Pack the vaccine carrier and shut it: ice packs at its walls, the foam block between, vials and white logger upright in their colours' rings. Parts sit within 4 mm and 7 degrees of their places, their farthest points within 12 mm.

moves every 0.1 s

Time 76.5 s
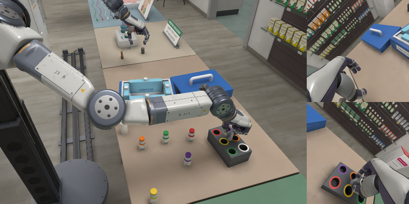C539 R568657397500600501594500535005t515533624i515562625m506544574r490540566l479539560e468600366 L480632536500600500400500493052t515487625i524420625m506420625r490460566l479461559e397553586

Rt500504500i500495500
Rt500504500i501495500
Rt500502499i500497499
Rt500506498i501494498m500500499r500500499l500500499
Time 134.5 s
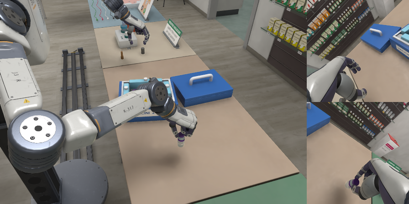C539 R522646392501600500599499513008t515529624i516559626m507544566r490541558l479540552e442585327 L480632536500600500400500493052t515487625i524420625m506420625r490460566l479461559e397553586

R470453552500491500500e512495506
R469457555500490501500
R469469554500490501500m500501498r499501499
R469482554500491501500
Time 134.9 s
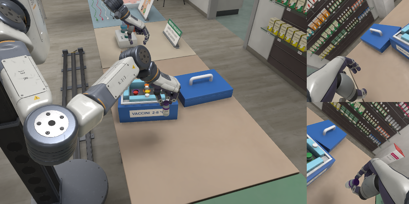C539 R508630415501600500596499527008t515529624i516559626m507545563r490542556l478541551e448585331 L480632536500600500400500493052t515487625i524420625m506420625r490460566l479461559e397553586

R469493554500491501500
R470498554500491500500
R470500553500490500500
R470500553500490500500e521520539
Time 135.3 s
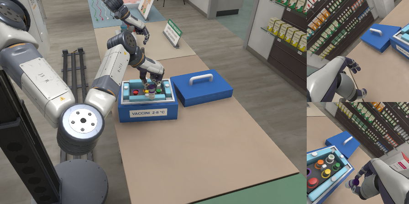C539 R496629437501600500592499540008t515529624i516559626m507545562r490542556l478541551e456596344 L480632536500600500400500493052t515487625i524420625m506420625r490460566l479461559e397553586

R470501554500491500500e520519543
R469503553500491500500e517520546
R471509551500491501500e512520545
R473515546500492501500e507519541
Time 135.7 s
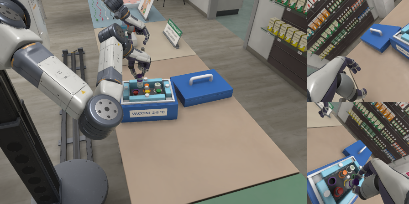C539 R484632459500600500586500551008t515529624i516559626m507545562r490542556l478541551e464604363 L480632536500600500400500493052t515487625i524420625m506420625r490460566l479461559e397553586

R480515535501494500500
R487513522501496500500
R494507510
R498503502
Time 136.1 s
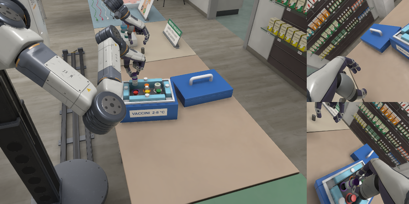C539 R479636468500600500583500556008t515529624i516559626m507545562r490542556l478541551e464609373 L480632536500600500400500493052t515487625i524420625m506420625r490460566l479461559e397553586

hold
R500500500
R500501501
R501506501499500501500
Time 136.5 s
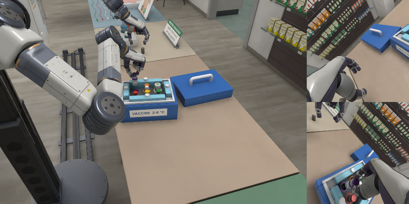C539 R479637468500600500583500556008t515529624i516559626m507545562r490542556l478541551e464609372 L480632536500600500400500493052t515487625i524420625m506420625r490460566l479461559e397553586

R502513500
R502518500
R501520499
R500518500
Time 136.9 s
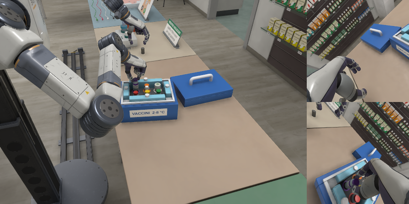C539 R479644468499600499583501556008t515529624i516559626m507545562r490542556l478541551e462611372 L480632536500600500400500493052t515487625i524420625m506420625r490460566l479461559e397553586

R500516500
R500515500
R499515500
R500515500
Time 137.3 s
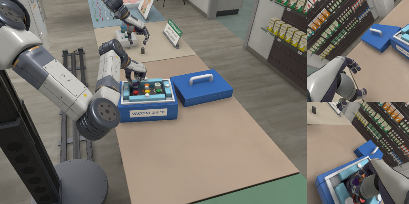C539 R479650468499600500583501556008t515529624i516559626m507545562r490542556l478541551e460613371 L480632536500600500400500493052t515487625i524420625m506420625r490460566l479461559e397553586

R500514500
R500509500
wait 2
Rt502509498i501491497r500501500
R501500500t500503499i500497499
R501499500t500499500i500501500r500499500
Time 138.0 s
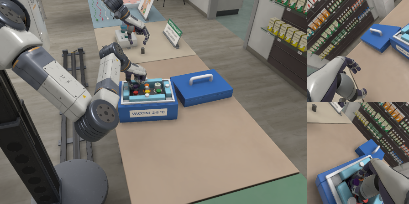C539 R479653468499600500583501556009t515528624i516560626m507545562r490542556l478541551e458614371 L480632536500600500400500493052t515487625i524420625m506420625r490460566l479461559e397553586

R501498500t500497500i500503500r500499500
R500493500t500495500i500505500
R500486500t500484500i499519500m500499505r500499504l500500503e507493501
R500474500t500486500i499518500m500499504l500499503
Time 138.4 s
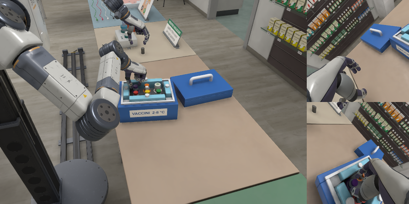C539 R479650468499600500583501556020t515521624i515568626m507545564r490541557l478541552e460613371 L480632536500600500400500493052t515487625i524420625m506420625r490460566l479461559e397553586

R500465500t500492500m499499509r500499507l501498506
R500460500
R500461500m500500506r500500504l500500503
R500470500l500500502
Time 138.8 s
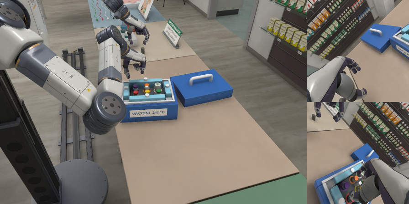C539 R479634468499600500583500556034t515513624i515580626m506543573r490540564l479539558e465608373 L480632536500600500400500493052t515487625i524420625m506420625r490460566l479461559e397553586

R500481500r500500502
R500491500r500500501
hold
hold
hold
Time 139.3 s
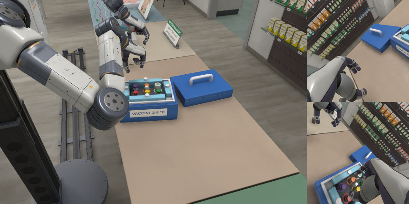C539 R479629468499600500583501556034t515513624i515580626m507544574r490540566l478539559e466607375 L480632536500600500400500493052t515487625i524420625m506420625r490460566l479461559e397553586

B500501497
B500502490
B500504478
B500505466
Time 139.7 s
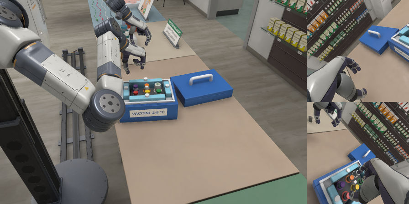C539 R480629464499600500585501552034t515513624i515580626m507544574r490540566l478539559e464607373 L483632532500600500400500497052t515487625i524420625m506420625r490460566l479461559e401553586

B500508455
B499510446
B499511437
B499512429
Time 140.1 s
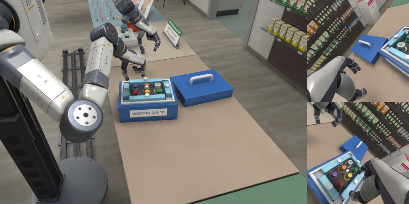C539 R480629449499600500593501537034t515513624i515580626m507544574r490540566l478539559e450607363 L495632516500600500401500514052t515487625i524420625m506420625r490460566l479461559e421553583

B498513425
B496514421
B495514419
B495514419
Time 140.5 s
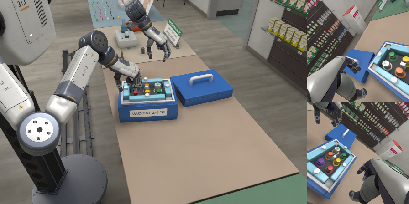C539 R475629429499600500599501515034t515513624i515581626m507544574r490540566l478539559e427607352 L505632491500600500407500536052t515487625i524420625m506420625r490460566l479461559e448553573

B495514421
B494512425
B493510430
B494509438
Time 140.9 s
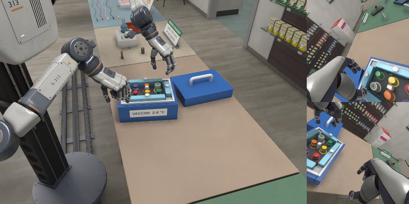C539 R465629412499600500600501493034t515513624i515580626m507544574r490540566l478539559e401607347 L507632466500600500417500555052t515487625i524420625m506420625r490460566l479461559e470553558

B495508447
B495506457
B496504467
B498503479
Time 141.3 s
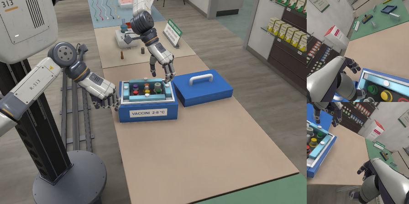C539 R458629404499600500598501481034t515513624i515580626m507544574r490540566l478539559e384607346 L506632452500600500424500565052t515487625i524420625m506420625r490460566l479461559e482553546

R500500500500500501500
hold
R501500500
hold
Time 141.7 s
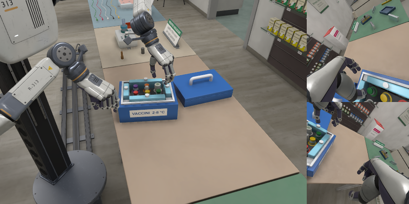C539 R458629403498600500598502481034t515513624i515580626m507544574r490540566l478539559e383607346 L506632451500600500424500565052t515487625i524420625m506420625r490460566l479461559e483553545

hold
hold
L499500501500502500500t500495500i500505500m500505500
L498500503500504500500
L495500506500507500500t500495500i500505500m500505500
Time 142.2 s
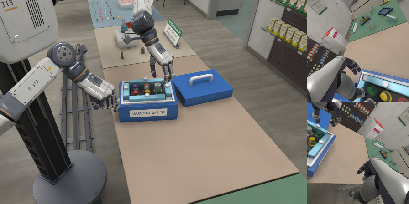C539 R458629403498600500598502481034t515513624i515580626m507544574r490540566l478539559e383607346 L505632452500600500427500568044t515483625i524424625m506424625r490460566l479461559e482553546

L492500508500511500500t500496500i500505500m500505500
L489500511500515500500t500496500i500505500m500505500
L487500514500519500500t500496500i500505500m500505500
L486500517500522500500t500495500i500505500m500505500
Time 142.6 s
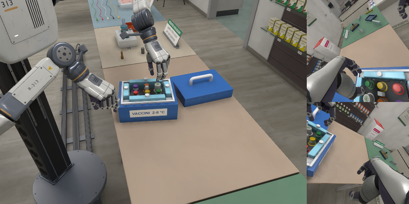C539 R458629403499600500598502481034t515513624i515580626m507544574r490540566l478539559e383607346 L500632457500600500445500584033t515478625i524430625m506430625r490460566l479461559e478552552

L484500519500524501500t500495500i500505500m500505500e482503525
L484500518500524500500t500495500i500505500m500505500e482506524
L485502517500524500500t500495500i500505500m500505500e485506518
L487508515500521500500t500495500i500505500m500505500
